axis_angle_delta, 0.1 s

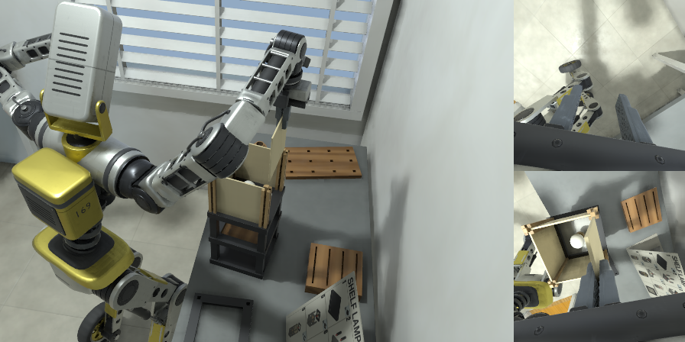R 331 -396 553, 1 -1 -100, 26 -97 1, 3. L 299 300 355, -1 0 -100, 86 -50 -1, 46. Base. Camera -444 -797 1245, 61 36 -70, 55 -83 5

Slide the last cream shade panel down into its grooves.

right position: 0.0 -0.1 -0.5; gripper: 0.0
left position: 0.0 0.0 0.0
